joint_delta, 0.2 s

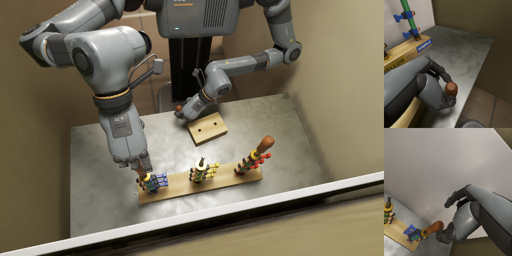R joints 65 64 -32 111 68 -93 44, 604 -192 457, 0 -2 -100, 99 15 0, 36, tips 17 10 124, 27 82 126, 6 44 75, -13 40 66. L joints 10 37 -65 130 22 -57 53, 301 -80 77, -37 -38 -85, -82 56 11, 12, tips 15 -26 123, 25 -64 125, 6 -44 70, -13 -40 62. Torso joints 615. Camera 770 -117 949, -40 8 -91, 10 99 4

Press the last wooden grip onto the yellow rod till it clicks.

R500500500500500500500501t500500500i500500500m500500499r500500500 L509498524536496453541488t503484496i499515495m500500497r500500497
